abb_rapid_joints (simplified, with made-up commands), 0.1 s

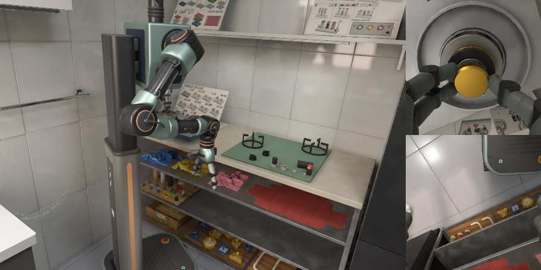R joints -52 19 135 12 -81 -77, 152 -275 868, 0 0 -100, 0 100 0, 126, tips 0 -75 146, 12 74 147, -12 74 147. L joints 11 57 56 56 -82 -124, 394 676 921, 0 0 -100, 10 100 0, 29, tips 0 23 145, 12 -23 146, -12 -24 146. Torso joints 837. Base. Camera -415 -1164 1446, 49 80 -34, 86 -51 5
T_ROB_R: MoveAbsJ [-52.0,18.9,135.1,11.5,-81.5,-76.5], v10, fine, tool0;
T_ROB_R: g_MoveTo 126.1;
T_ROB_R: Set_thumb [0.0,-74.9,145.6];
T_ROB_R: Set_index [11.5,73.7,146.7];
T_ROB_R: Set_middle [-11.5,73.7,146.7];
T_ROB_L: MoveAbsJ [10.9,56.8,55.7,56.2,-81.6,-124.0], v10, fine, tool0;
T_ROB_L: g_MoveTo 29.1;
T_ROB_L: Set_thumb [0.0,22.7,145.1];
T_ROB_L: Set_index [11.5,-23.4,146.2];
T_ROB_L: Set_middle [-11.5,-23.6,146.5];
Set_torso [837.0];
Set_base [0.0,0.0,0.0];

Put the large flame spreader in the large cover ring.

T_ROB_R: Set_index [11.5,73.6,146.8];
T_ROB_R: Set_middle [-11.5,73.6,146.8];
T_ROB_L: MoveAbsJ [11.1,56.4,55.2,55.8,-81.3,-124.3], v20, fine, tool0;
T_ROB_L: g_MoveTo 14.1;
T_ROB_L: Set_thumb [0.0,6.1,139.3];
T_ROB_L: Set_index [11.5,-9.8,142.3];
T_ROB_L: Set_middle [-11.5,-9.9,142.5];
